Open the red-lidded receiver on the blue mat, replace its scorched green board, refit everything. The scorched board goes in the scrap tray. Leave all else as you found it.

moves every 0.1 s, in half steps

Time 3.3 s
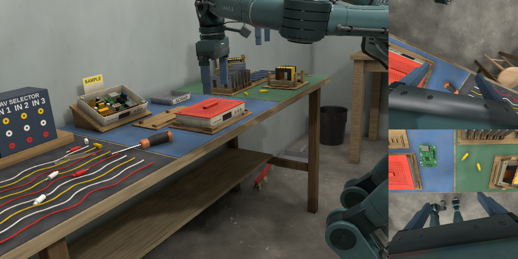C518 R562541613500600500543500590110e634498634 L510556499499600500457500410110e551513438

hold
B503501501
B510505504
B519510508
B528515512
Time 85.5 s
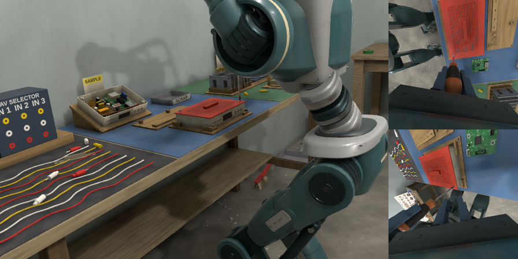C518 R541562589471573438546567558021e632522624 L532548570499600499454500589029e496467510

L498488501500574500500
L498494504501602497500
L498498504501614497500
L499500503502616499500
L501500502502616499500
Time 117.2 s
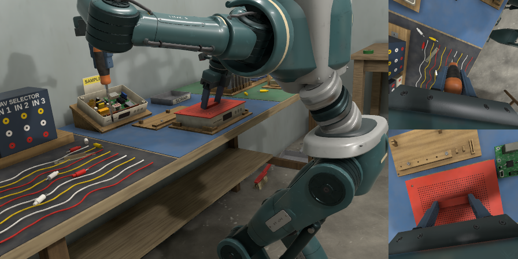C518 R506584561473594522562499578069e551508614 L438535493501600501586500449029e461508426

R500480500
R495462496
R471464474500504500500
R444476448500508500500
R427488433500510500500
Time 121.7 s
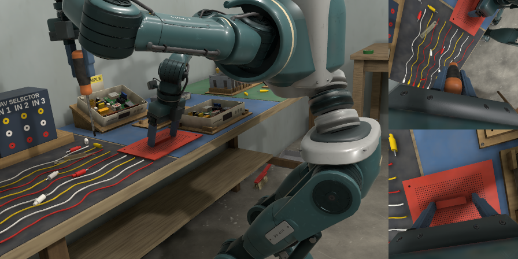C518 R467595513475594521562499578086e508519568 L433535464500600501592500461029e466508402

hold
R500478500
R500452500
R501428504
R504420514499498498493
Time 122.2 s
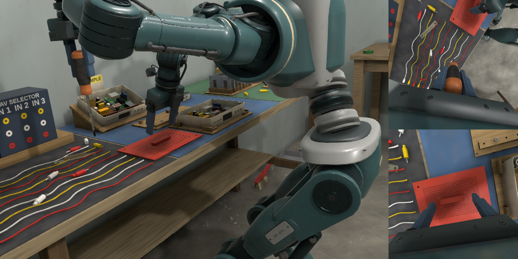C518 R467585513475594521562499578086e509514569 L433535464500600501592500461029e466508402

R516440542494496492500
R531470571490494485500
R536490587489492483493
R537498588489492483500
R537500588489492483493
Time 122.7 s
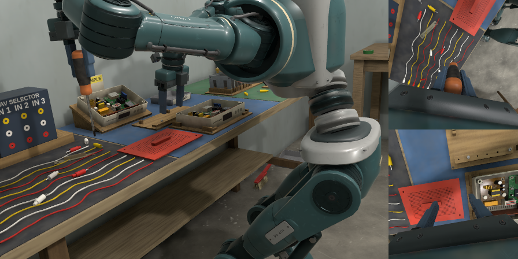C518 R476577534487599511556499583068e519510590 L433535464500600501592500461029e466508402

R538500585488492482500
R535502582489492483493
R531502575490492485500
R526500557492494488493
R518500538496498491500
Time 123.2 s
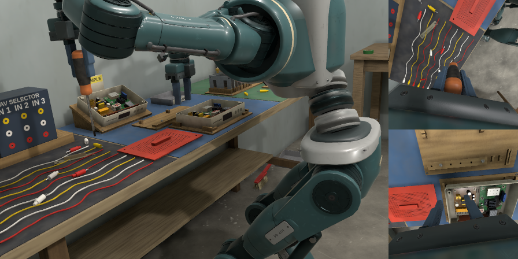C518 R484577554499600500550500586051e535513608 L433535464500600501592500461029e466508402

R509500521499500496496
hold
hold
hold
B500497496
B499491485
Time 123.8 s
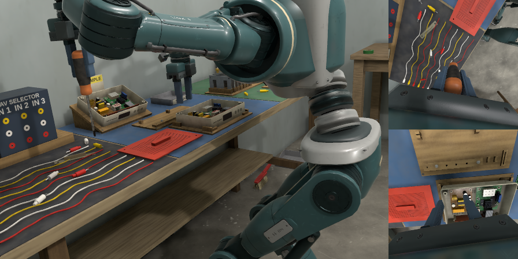C518 R485577556501600501551499586047e537514610 L433535465500600501592500460029e465508403

B498483471
B498477462
B498476461
B498480467
B499488480
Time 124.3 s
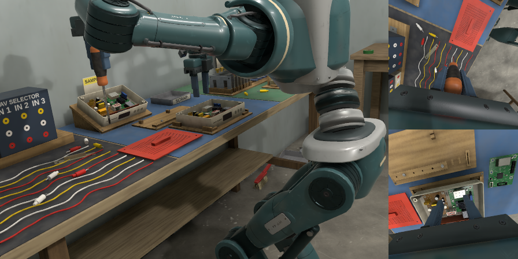C518 R499577573501600500561499580047e559513621 L437535489501600501587500450029e462508425

hold
hold
hold
hold
hold
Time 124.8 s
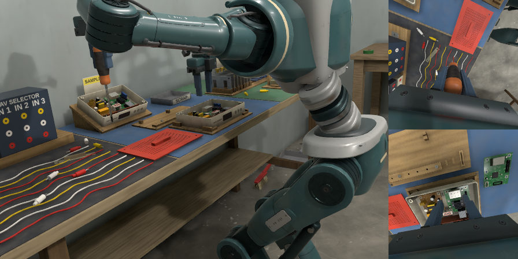C518 R502577576501600500562499578047e561514622 L438535493501600501586500448029e461508427

hold
R501520502
R504542502
R505550504498500501500
R502546503
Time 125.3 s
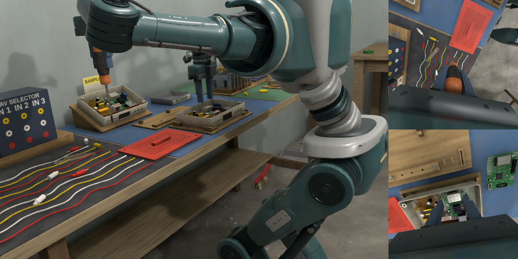C518 R503584576500600500562500578047e561517622 L438535493501600501586500448029e461508427

R501538502
R500528500
R500514500
hold
hold
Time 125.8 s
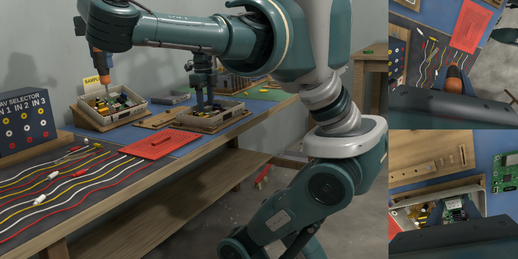C518 R503590576500600500562500578047e561521622 L438535493501600501586500448029e461508427

R500500500500500500497
hold
R500500500500500500497
hold
R500500500500500500497
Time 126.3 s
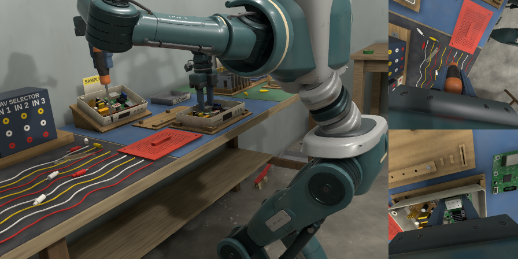C518 R503590576500600500562500578041e561521622 L438535493501600501586500448029e461508427

hold
R500500500500500500497
hold
R500500500500500500497
hold
R500500500500500500497
R502500499500500500497
R502500499500500500497
R500500500500500500497
R500500500500500500497
R500498500500500500497
R500484500500500500497
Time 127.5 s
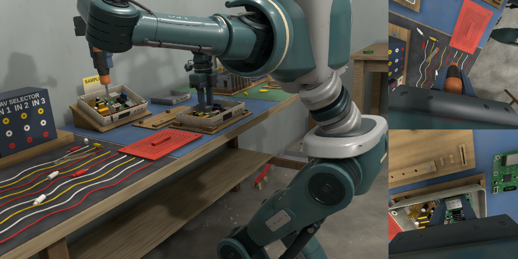C518 R503590576500600500562500578035e561521622 L438535493501600501586500448029e461508427

R497468502500500500497
R480454513500500500497
R460450529500500500497
R438468544502500499497
R418492554502500499497
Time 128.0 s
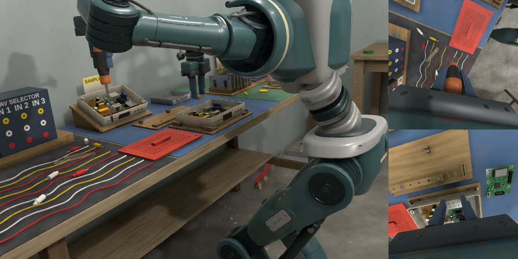C518 R494580582500600500562500578035e558516621 L438535493500600501586500448029e461508427

R413504560500500500497
R416510558500500500497
R440530543501500502497
R467552522501500502497
R488556511501500502497
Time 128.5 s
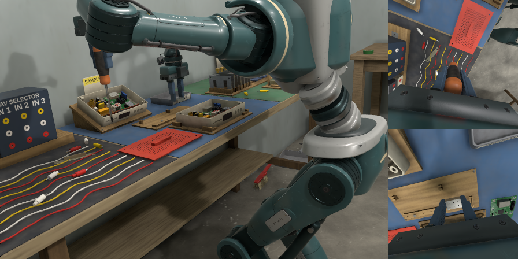C518 R476586594501600500562500578035e548522614 L438535493501600501586500448029e461508427

R498548504501500502497
R500536500500500500497
R500526500500500500497
R500516500501500502497
hold
